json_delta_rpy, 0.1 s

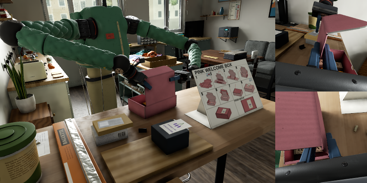R 726 -229 178, 12 70 -71, 99 -10 7, 24. L 747 -64 184, -11 -99 0, -99 11 -6, 9. Base. Camera 1420 -913 526, -70 62 -36, 68 73 -5

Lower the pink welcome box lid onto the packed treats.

{"right": {"position": {"x": -3.0, "y": -11.9, "z": 4.1}, "rotation": {"roll": -0.1, "pitch": -0.2, "yaw": -0.2}, "grip": 0.43}, "left": {"position": {"x": -0.3, "y": -0.3, "z": 0.5}, "rotation": {"roll": 0.1, "pitch": -0.1, "yaw": 0.1}, "grip": 0.05}}
